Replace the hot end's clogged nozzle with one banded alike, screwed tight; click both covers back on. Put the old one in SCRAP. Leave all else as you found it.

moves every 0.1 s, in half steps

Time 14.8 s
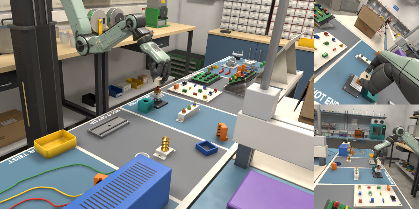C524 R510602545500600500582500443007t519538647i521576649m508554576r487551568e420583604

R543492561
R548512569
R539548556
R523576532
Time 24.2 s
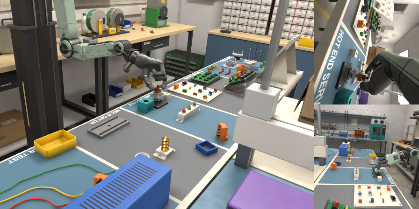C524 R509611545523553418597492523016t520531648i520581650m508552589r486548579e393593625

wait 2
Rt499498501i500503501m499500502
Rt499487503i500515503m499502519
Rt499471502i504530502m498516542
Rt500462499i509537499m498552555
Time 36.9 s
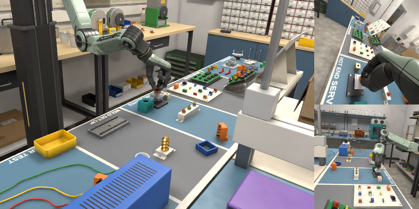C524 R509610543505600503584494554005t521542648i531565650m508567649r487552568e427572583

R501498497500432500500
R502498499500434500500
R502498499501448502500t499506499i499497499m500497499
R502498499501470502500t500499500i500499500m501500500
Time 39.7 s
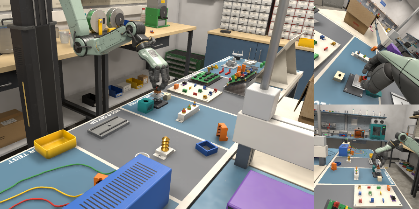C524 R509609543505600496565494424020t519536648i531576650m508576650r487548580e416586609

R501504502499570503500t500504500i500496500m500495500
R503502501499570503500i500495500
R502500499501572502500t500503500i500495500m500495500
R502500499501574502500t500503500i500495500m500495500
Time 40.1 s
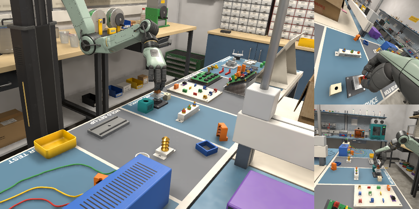C524 R509610543502600495516494401011t519540648i531570650m508570650r487548580e424584611

R503500501499576503500t500499500i500495500m500495500
R503502501499580503500i500495500m500495500
R504502500501582504500i500500499m500495500
R503500501501570504500t501505499i499498499m500498499
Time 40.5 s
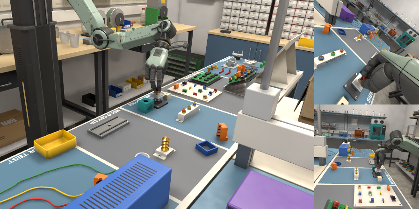C524 R509610543499600494458494409009t519538648i531567650m508567651r487548580e439575608

Rt501511497i499497498m500497497r500500497
R501498502501492502500t502515496i499494498m500494496r500500496
R499498503501452502500t501512497
R498498501501426502500t501508498i499496499m500495498r500500496
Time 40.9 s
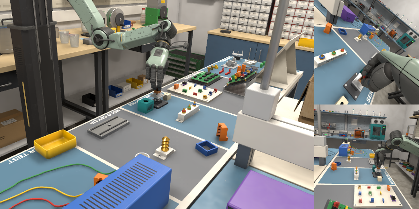C524 R509610543498600494473494404006t520542648i531566649m508567650r487548576e439575608

R498498501500420500500t500509498
R498500501500420500500t500510497i499495498m499494497r500500497
R497500499500420500500t500512497i499494498m499493497r500501497
R497500499500424500500r500501497
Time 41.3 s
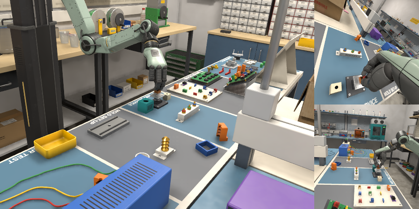C524 R509610543501600494532494406005t520542648i531566649m508567650r487549572e424583611

R499498498501428497500t500512496r500501497
R499500498501430497500r500501497
R499500498500430500500
R499500498500430500500
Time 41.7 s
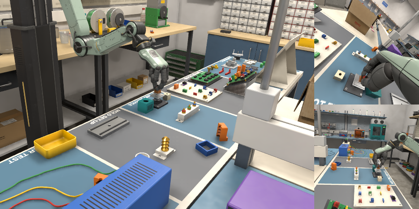C524 R509610544504600495576494435005t520542648i531566650m508567650r487550568e416586609

R499500498502432499500m500494497r500502499
R499498498502432499500
R501498497502432499500
R501500497502430499500
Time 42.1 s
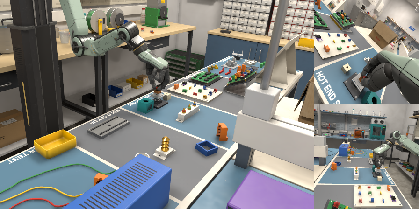C524 R509610543506600498598494481005t520542648i531566649m508567650r487552568e416584602

R499500498502426499500
R501500497502424499500
R501500497503422501500
R501498497503422501500
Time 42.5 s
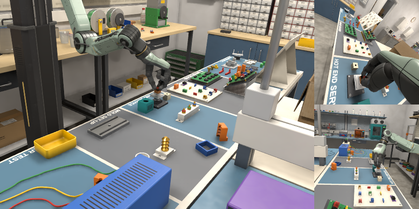C524 R509610543506600502589494545005t520542648i531566649m508566650r487552568e425574586

R501498497503422501500
R502498499503426501500
R502498499500432500500
R502498499500436500500t499510497m500496498
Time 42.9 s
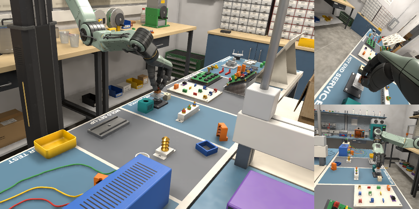C524 R509610543504600504560494580005t520542648i531566650m508566650r487552568e433564577

R502498499501454502500t499504499i499498499m500498499
R502498499501476502500t500499500i500501500m499500500
R500498500501490502500m500501500
Rt500499500
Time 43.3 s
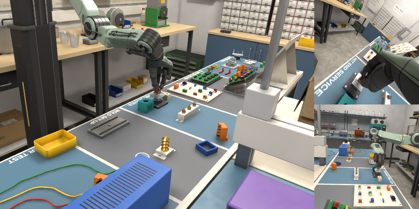C524 R509610543503600505545494589008t520540648i531568650m508568650r487552568e439556573

Ri500501500m500501500
Rt500498500i500502500m500502500
Rt499494500i500508500m500508500r500499502
Rt499494500i500509500m500510500r500498506
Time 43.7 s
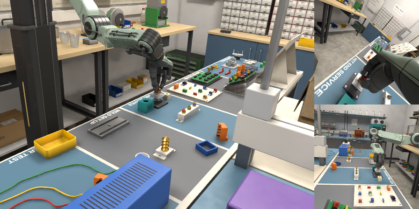C524 R509610543502600505545494589017t520536648i531572650m508573650r487551569e439556573

Rt499497500i500506500m500506500r500499506
R500500500500502500500r500499507
R500500500500522500500t500502500r500499506
R500500500500546500500r500498505
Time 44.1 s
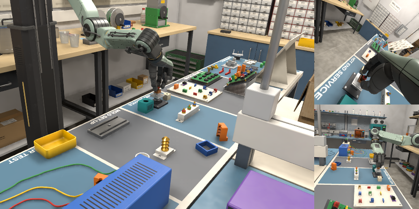C524 R509610543503600505555494583022t519535648i531576650m508577650r487549577e437558574

R499500503500558500500r500499503
R499500503499564498500
R499500503499570498500
R499500503500576500500
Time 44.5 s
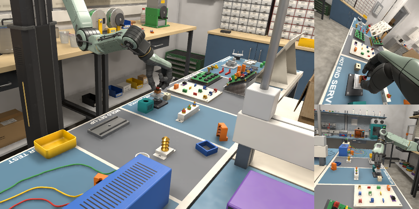C524 R509609543505600502589494545021t520536648i531576650m508577650r487549579e426572583

R499500503500578500500
R499502503499576498500
R501502502499576498500
R501502502500574500500
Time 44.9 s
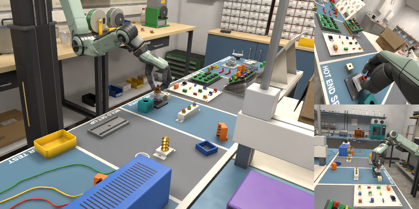C524 R509609543506600500599494488021t520536648i531576650m508577650r487549579e417582597

R501500502500568500500
R501500502498566501500
R501502502498566501500
R501502502498568501500
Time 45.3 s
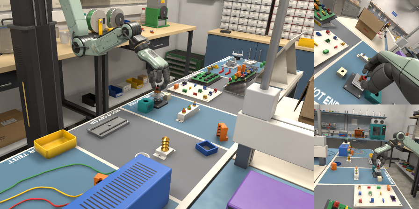C524 R509609543506600497580494440021t520536648i531576650m508577650r487549579e415586606

R503502501499568503500m500499500
R503502501499568503500t500504500i500496500m500495500
R503502501499568503500
R503502501501570502500t500504500i500495500m500495500
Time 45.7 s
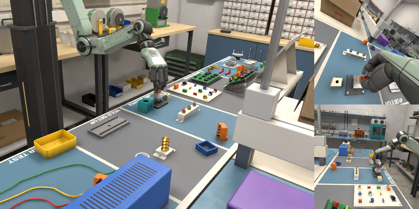C524 R509609543503600495539494408014t520539648i531573650m508572650r487549579e419585610

R502500499501574502500t500504500i500495500m500495500
R502502499499578503500t500501500i500495500m500495500
R503502501499580503500t500499500i500495500m500495500
R504500500501582502500i500495500m500494500
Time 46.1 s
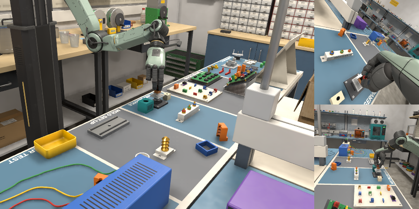C524 R509610543500600494481494402009t519539649i531568650m508567651r487549579e432579610

R504500500501584504500t500501500i499499500m500499500
R501500502501556504500t501507499i499498499m500497498r500500499
R501498502501516504500t501513497i499497498m500495496r500500496
R499500503501474502500t502514496i499495498m499492496
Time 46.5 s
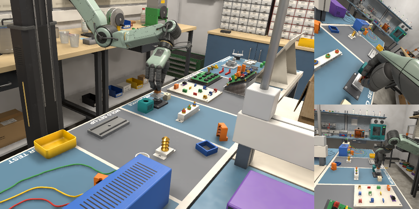C524 R509610543497600495454494412006t519541649i531566649m508568650r487549577e443571607

R498500501501440502500t501509497i499497499m499494497r500500496
R498498501500422500500r500500497
R498498501500420500500t499510497i499495498m500494497r500500497
R498500501500420500500t499511497r500501497
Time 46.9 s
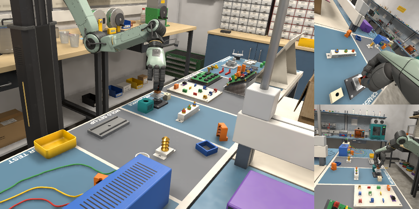C524 R509610543500600494509494401005t521542648i531566650m508566650r487549573e430581610

R497500499500422500500t499512497i499494498m500493497r500501497
R497498499499426498500t498512496m500494497r500501497
R497498499499428498500r500501497
R499500498502430499500
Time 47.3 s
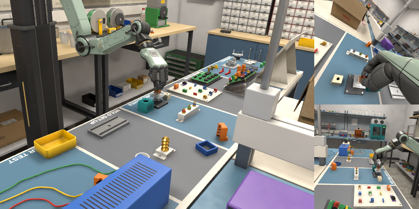C524 R509610544503600495561494421005t521542648i531566650m508566650r487550569e418586610

R499498498502432499500
R499498498501432497500r500501499
R499500498501430497500
R499498498500430500500
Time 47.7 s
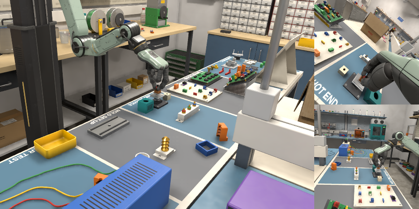C524 R509610543506600497592494462005t521542648i531566650m508566650r487551568e415586605

R501498497500430500500
R501500497502430499500
R501498497503426501500
R501498497503422501500
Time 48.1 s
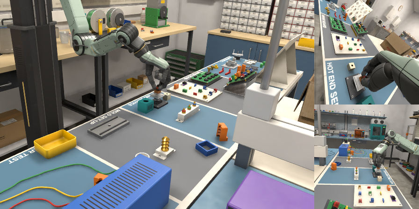C524 R509610543506600501597494523005t521541648i531566650m508566650r487551568e421578591

R501498497502422499500
R501498497502422499500t497512496
R501498497503424501500
R501498497503428501500
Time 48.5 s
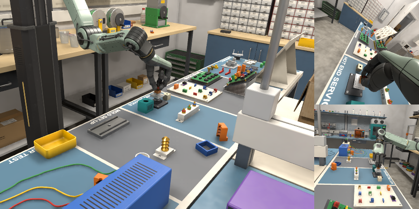C524 R509610543505600504574494567005t520542648i531566650m508566650r487551568e428569581

R502498499501432502500
R502498499501442502500t498508498i499496499m500496499
R502498499501464502500t500502500i500499500m500499500
R502498499500482500500t500499500i500501500m500501500
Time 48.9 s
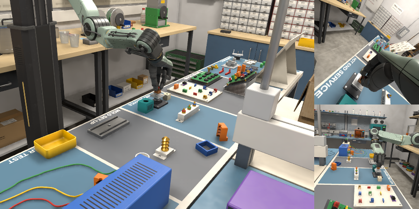C524 R509610543503600505546494588006t520541649i531566650m508567650r487551568e438557573

hold
Rt500499499i500501499m500501499
Rm500501500
Rt500496500i500504500m500504500
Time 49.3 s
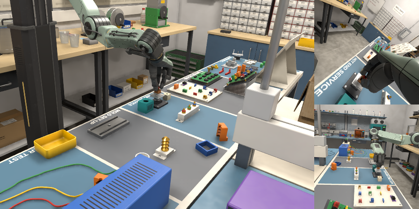C524 R509610543503600505545494589010t520539648i531568649m508568650r487551568e439556573

Rt499494500i500509500m500509500r500498504
Rt499495500i499509500m500508500r500497507
Rt499498500i500505500m500505500r500497508
R498500501500508500500t500501500m500501500r500499507
